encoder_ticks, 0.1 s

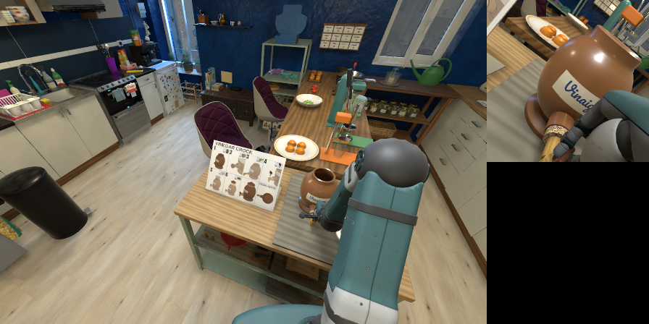R joints 21 34 133 -30 8, 511 -149 977, 13 4 -99, 88 -46 10, 0, tips 3 48 119, 19 51 124, 6 45 63. Torso joints 764. Base. Camera 26 175 1724, 76 0 -65, 0 -100 0
2285,2437,3559,1705,2142,0,3,48,119,19,51,124,6,45,63,764,0,0,2048

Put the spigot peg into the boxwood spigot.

2288,2433,3561,1709,2138,0,17,57,116,20,38,118,6,45,63,763,0,0,2047
